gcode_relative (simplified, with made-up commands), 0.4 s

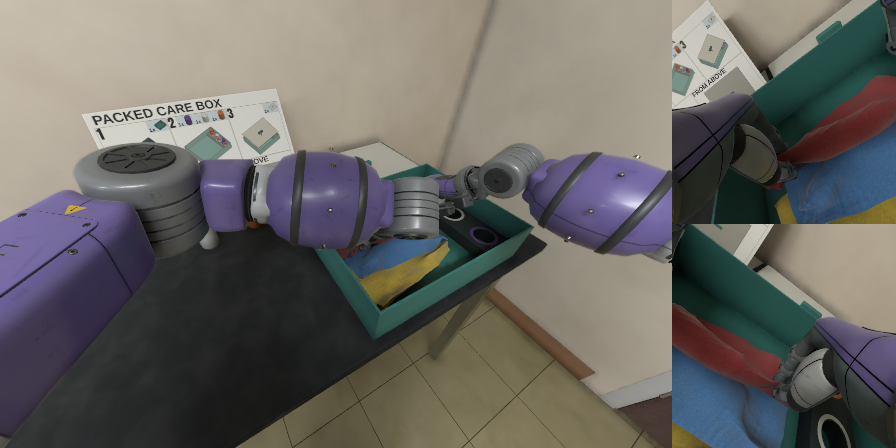R 635 -202 63, 10 5 -99, 87 48 11, 0, tips 15 40 123, 20 53 125, 4 51 124, -12 48 122. L 552 -50 63, 10 5 -99, -87 -48 -11, 0, tips 15 -35 125, 19 -49 125, 3 -49 126, -13 -48 121. Base. Head 0 42. Camera 191 0 441, 74 0 -67, 0 -100 0

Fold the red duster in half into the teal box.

T1 G91 G1 X-38.0 Y-22.4 Z-15.3 A-0.2 B0.5 C0.2 S0.0
T2 G91 G1 X-40.3 Y-19.8 Z-15.6 A-0.1 B0.3 C0.0 S0.0
